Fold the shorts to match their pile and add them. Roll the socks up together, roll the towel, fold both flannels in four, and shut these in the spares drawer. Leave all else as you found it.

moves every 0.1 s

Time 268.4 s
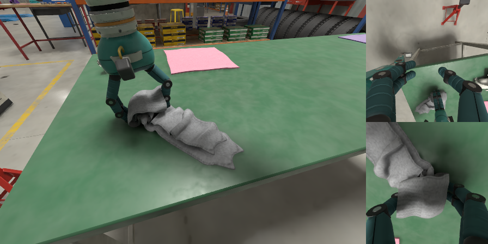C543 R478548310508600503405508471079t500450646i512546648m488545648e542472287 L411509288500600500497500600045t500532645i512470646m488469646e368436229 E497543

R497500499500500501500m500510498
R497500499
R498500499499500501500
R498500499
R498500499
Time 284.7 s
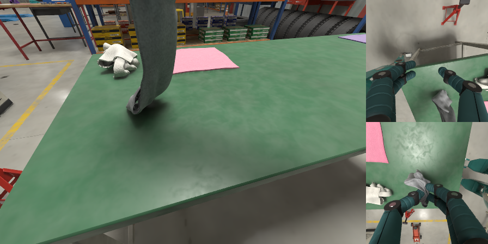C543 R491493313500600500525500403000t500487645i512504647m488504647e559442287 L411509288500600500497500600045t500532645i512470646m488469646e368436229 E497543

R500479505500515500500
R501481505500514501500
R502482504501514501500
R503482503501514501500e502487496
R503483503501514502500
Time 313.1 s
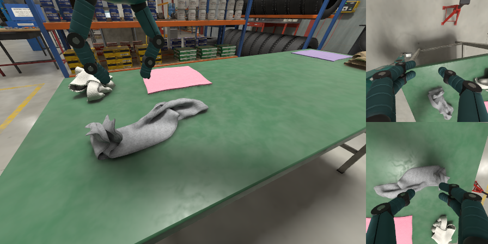C537 R476518305492600496410491457048t500467645i512532647m488532647e554455297 L402512274500600500483500598045t500532645i512470646m488469646e369437208 E489537

R501490497503500494500
R501492497503500494500
R500495498
hold
R500500500500500500500
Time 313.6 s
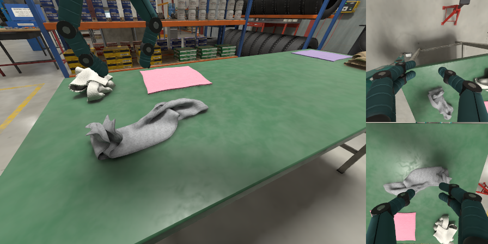C537 R476514304499600500410500457048t500467645i512532647m488532647e550451296 L402512274500600500483500598045t500532645i512470646m488469646e369438208 E489537

R500500500
R499500500500500499500t500496500i500504500m500504500
R493503498501500498500t500489500i500511500m500511500
R486507495502500496500
R483508494502500495500
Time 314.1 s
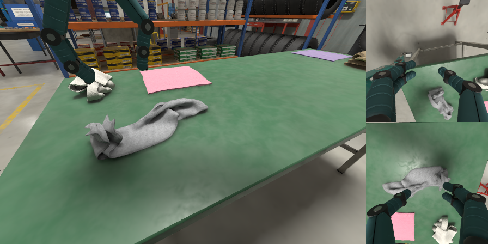C537 R472516302504600502410504457066t500458645i512541647m488541647e545451295 L402512274500600500483500598045t500532645i512470646m488469646e369437208 E489537

R482508494503500495500
R483510494503500495500
R483511495503500495500
R483511495503500494500
R484512495503500494500
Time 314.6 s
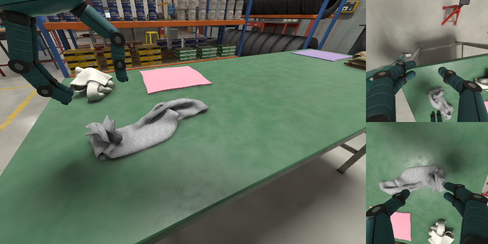C537 R463522300515599507411516457069t500456645i512542647m488542647e529454291 L402512274500600500483500598045t500532645i512470646m488469646e369437208 E489537

R486513495504500494500
R487513496504500493500e472504485
R488513497504500493500
R490514498504499494500
R492515498503499494500
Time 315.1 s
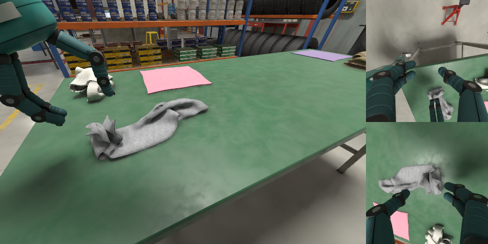C537 R457529298527595513414530459069t500456645i512542647m488542647e514458283 L402512274500600500483500598045t500532645i512470646m488469646e369438208 E489537

R493515498503500493500
R495515498504500493500
R496515499504500494500
R498514500503500495500
R500514500502500496500
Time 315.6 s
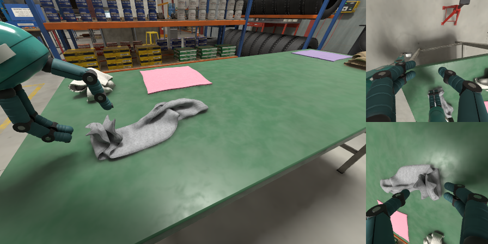C537 R455537298538591518418543461069t500456645i512542647m488542647e504465275 L402512274500600500483500598045t500532645i512470646m488469646e369438208 E489537

R502514501
R504515502
R506514503
R507513503
R507511503
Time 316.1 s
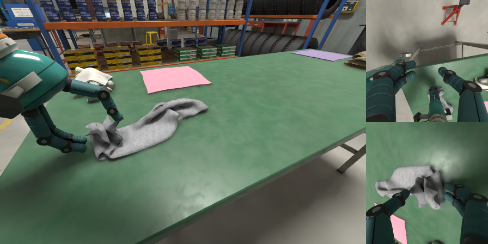C537 R458545299539590519419544461069t500456645i512542647m488542647e504470275 L402512274500600500483500598045t500532645i512470646m488469646e369438208 E489537

R506510503
R504507502
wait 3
Rt500502500i500498500m500498500
Rt500510500i500490500m500490500
Rt500512500i500488500m500488500
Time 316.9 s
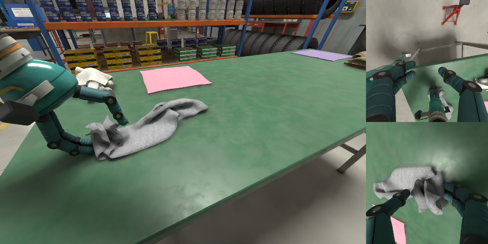C537 R459547300539590519419543461065t500458645i512540647m488540647e506472276 L402512274500600500483500598045t500532645i512470646m488469646e369438208 E489537

Rt500512500i500488500m500488500
Rt500512500i500488500m500488500
Rt500512500i500488500m500487500
Rt500501500i500498500m500498500
Rt500508498i500493498m500493498
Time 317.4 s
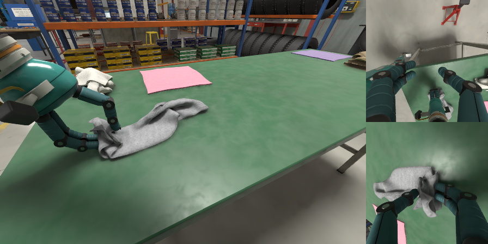C537 R459547300539590519419543461031t500475645i512524647m488523647e506472276 L402512274500600500483500598045t500532645i512470646m488469646e369438208 E489537

Rt500504500i500495500m500496500
Rt500509498i500493498m500492498
Rt500499501i500501501m500500501
Rt500503500i500498500m500497500
Rt500509497i500493498m500493498
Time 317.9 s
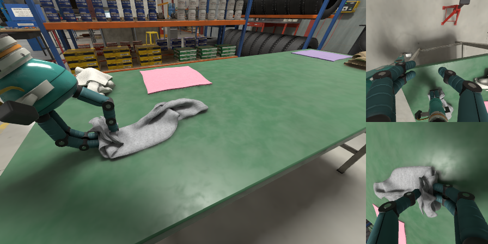C537 R459547300539590519419544461023t500479645i512520646m488520646e506472276 L402512274500600500483500598045t500532645i512470646m488469646e369438208 E489537

Rt500500501i500500501m500499500
Rt500498501i500501501
Rt500494502
Rt500497501i500501500
Rt500499500
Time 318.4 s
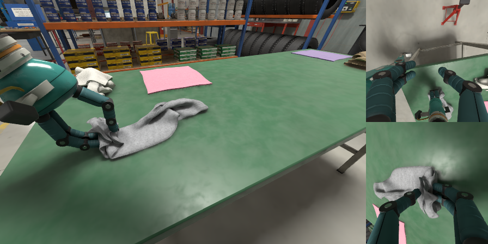C537 R459547300539590519419544461022t500480645i512519646m488519646e506472276 L402512274500600500483500598045t500532645i512470646m488469646e369438208 E489537

hold
Rm500501500
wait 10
R501499501498500504500
R502499501497500507500e516490515
R503499502496500509500
R503498502495500510500
